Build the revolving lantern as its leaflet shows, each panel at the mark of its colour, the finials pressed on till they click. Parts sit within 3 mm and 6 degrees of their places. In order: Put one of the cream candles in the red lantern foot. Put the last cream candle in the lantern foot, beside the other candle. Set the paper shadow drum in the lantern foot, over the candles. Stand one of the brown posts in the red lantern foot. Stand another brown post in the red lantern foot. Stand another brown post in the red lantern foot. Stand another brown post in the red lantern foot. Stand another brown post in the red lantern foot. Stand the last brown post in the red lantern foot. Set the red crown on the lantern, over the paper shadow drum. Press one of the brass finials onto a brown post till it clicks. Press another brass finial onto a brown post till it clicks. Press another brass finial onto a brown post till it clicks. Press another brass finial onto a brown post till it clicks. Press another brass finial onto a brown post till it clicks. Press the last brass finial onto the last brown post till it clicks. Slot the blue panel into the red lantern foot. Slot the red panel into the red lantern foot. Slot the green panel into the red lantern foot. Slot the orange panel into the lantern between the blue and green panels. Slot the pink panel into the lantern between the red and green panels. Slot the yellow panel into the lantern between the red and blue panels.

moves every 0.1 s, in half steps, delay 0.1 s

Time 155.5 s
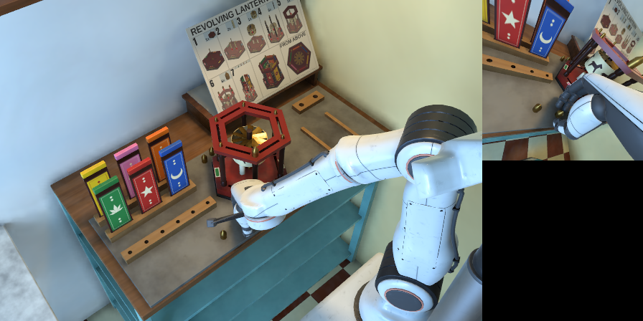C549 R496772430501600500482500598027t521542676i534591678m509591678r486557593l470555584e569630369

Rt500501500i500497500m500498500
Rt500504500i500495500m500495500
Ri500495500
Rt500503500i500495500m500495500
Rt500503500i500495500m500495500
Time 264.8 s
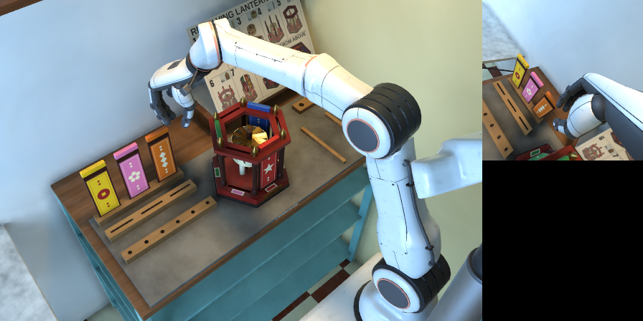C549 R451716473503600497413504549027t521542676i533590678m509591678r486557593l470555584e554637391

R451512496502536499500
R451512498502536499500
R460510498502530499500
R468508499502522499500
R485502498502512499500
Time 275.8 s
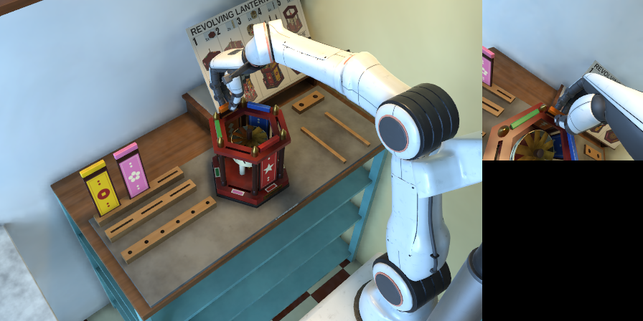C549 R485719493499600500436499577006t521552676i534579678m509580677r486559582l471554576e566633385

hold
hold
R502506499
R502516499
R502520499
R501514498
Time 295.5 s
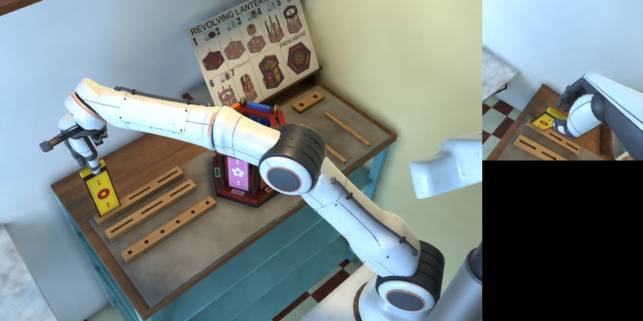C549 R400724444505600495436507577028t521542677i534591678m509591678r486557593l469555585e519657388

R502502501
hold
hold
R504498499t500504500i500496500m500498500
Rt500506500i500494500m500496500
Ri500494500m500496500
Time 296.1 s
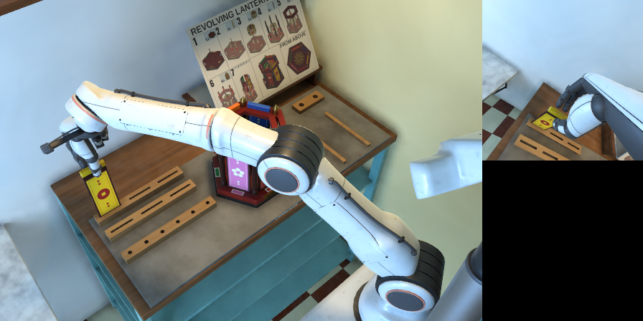C549 R400727444505600495437508577027t521542677i534590678m509591678r486557593l469555585e518658388

Rt500505500i500494500m500495500
Rt500505500i500494500m500495500
Rt500505500i500494500m500495500
Rt500505499i500493499m500495500
Rt500500499i500499499m500495500
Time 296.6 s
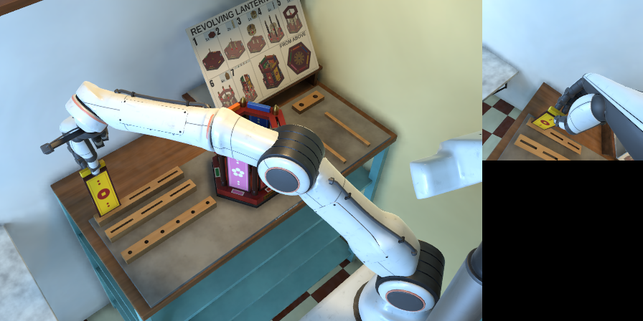C549 R400726444505600495437507577011t522550677i534581679m509583678r486557593l469555585e518658388

Rm500495500
Rt500506499i499496499m500499500
Rt501515496i498491498m500497498r500501497l501501497
Rt502523493i498488497m499493496r500500496l501501496
Rt502525491i497487495m499490494r500500496
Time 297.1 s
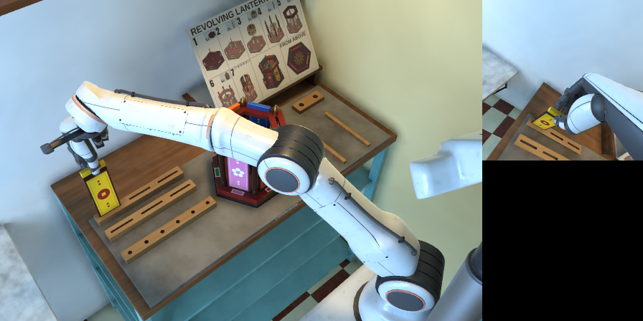C549 R400726444505600495437507577008t521550677i534579679m509580678r486557593l470556584e518658388

Ri497486495m499490495r500500496l501501496
Rt502524492r500500496
Rm499491496r500501496l501501497
Rr500501496l500501497
Rl502497499
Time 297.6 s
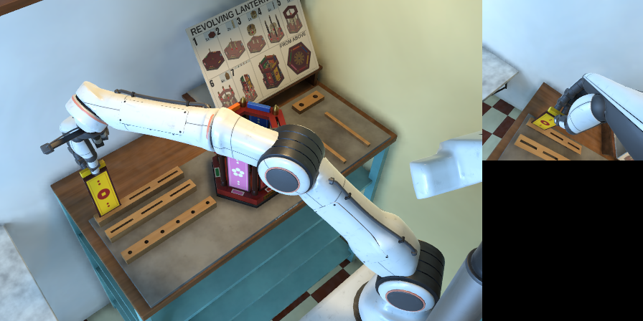C549 R400726444505600495437507577006t521551677i534578679m509579677r486558586l470557578e519658388

Ri498489496l501498500
Rl501498501
Ri497489496r499500499l501498501
hold
Rl502499501
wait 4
R502476501
R503454503
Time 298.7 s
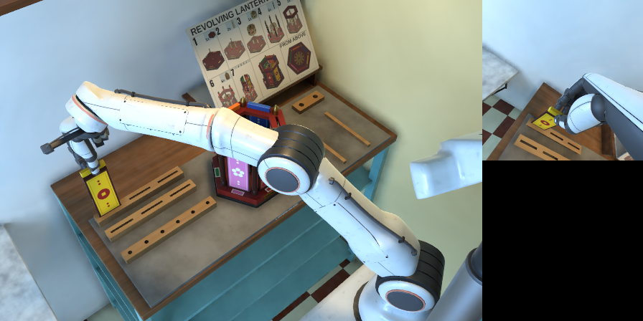C549 R400726444505600495437508577006t521551677i534579679m508579678r486558584l471554577e519658388

R506436505
R514434506500496500500
R537436512500490500500
R560442518500486500500
R576442523501482502500
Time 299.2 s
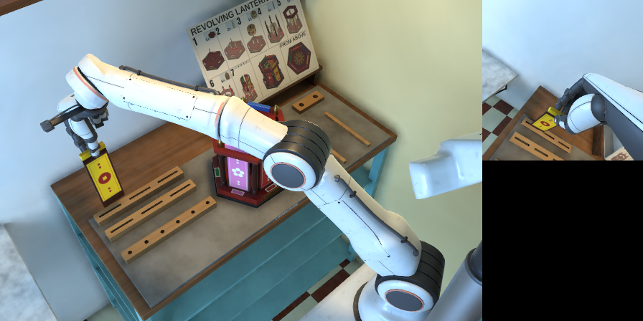C549 R405710446505600496433507574006t521552677i534579679m508580678r486558584l471554577e521656388

R585440525501480502500
R589440525500478500500
R587442526500478500500
R587442526500478500500
R589440525500478500500
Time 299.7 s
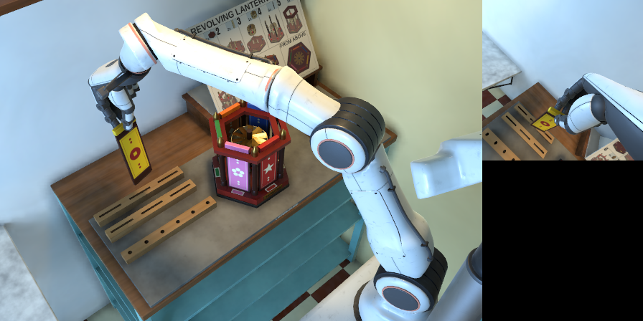C549 R427695453504600498420505559006t521552677i534579679m508580678r486558584l471554577e541642387

R589440524498480501500
R589440525500480500500
R587442526499478498500
R587442526499478498500
R587442526498478501500
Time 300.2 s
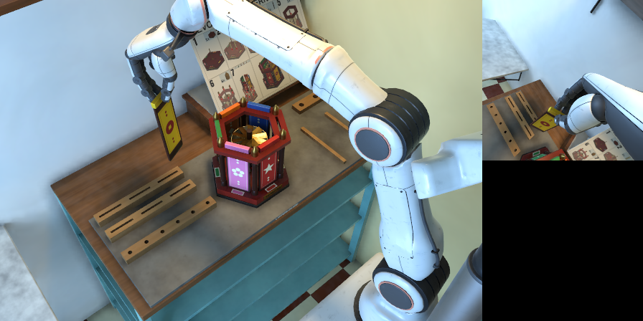C549 R450680460504600499409504541006t521552677i534579679m508580678r486558584l471554577e555635385

R587442524498478501500
R589444525499478498500
R592450527499478498500
R596458528499478498500
R598468529498476499500
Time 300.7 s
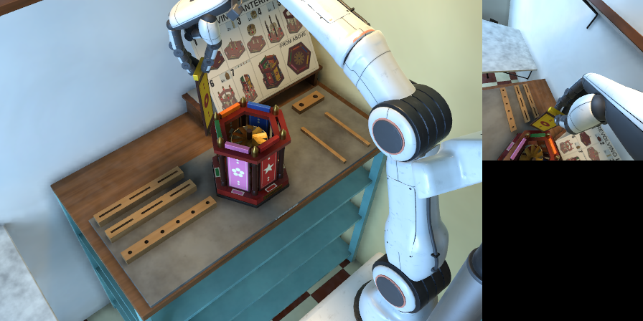C549 R474665467502600501402502521006t521552677i534579679m508580678r486558584l471554577e563633385

R601478530498476501500
R603490532498474501500
R603502530498474499500
R601512530497476497500
R594518528497476497500
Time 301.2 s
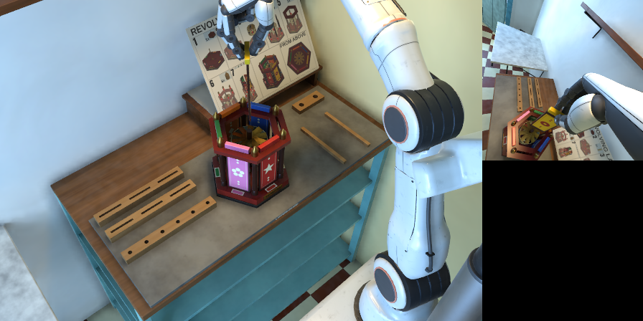C549 R500662475499600502400499498006t521552677i534579679m508580678r486558584l471554577e569634389

R585520525498478499500
R566516520498484499500
R545510511497490497500
R523506506
hold
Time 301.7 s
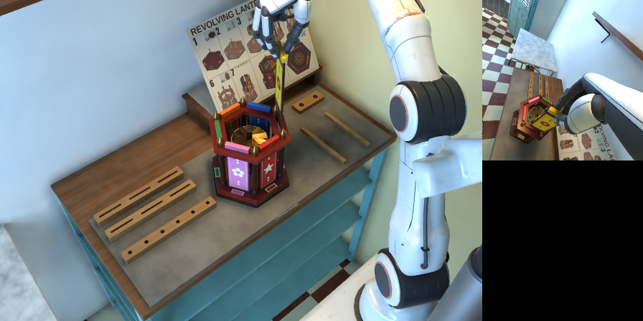C549 R518666480498600501402499483006t521552677i534579679m508580678r486558584l471554577e573635395

hold
hold
hold
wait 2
R501500496
hold
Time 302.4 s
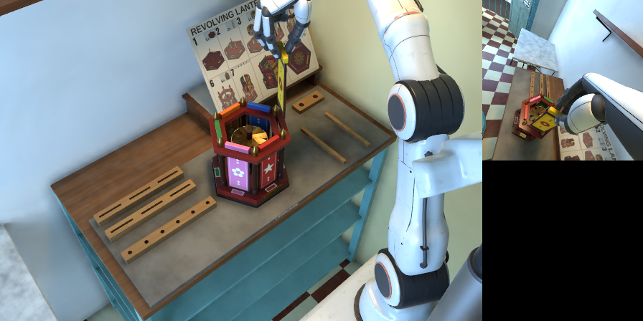C549 R518666480500600500402500483006t521552677i534579679m508580678r486558584l471554577e572636396

hold
hold
R502510499499500502500
R504524499495500504500
R504536499
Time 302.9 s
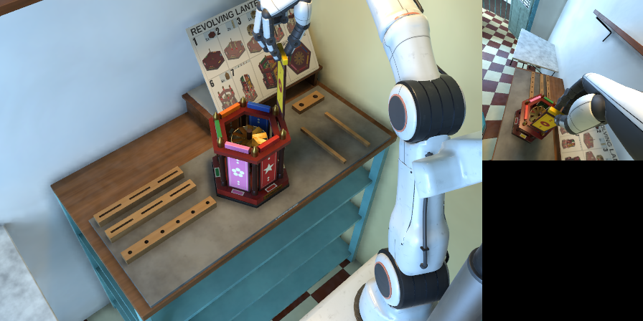C549 R518668480499600499402499483006t521552677i534579679m508580678r486558584l471554577e572635396

R502540499499502502500
R501532498
R501522498
R501516498
R502514499
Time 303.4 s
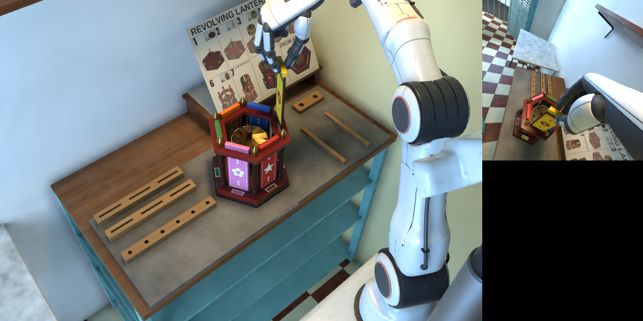C549 R518677480497600498401497484006t521552677i534579679m508580678r486558584l471554577e573635394

R501508498
hold
hold
hold
R502520499
R502544499
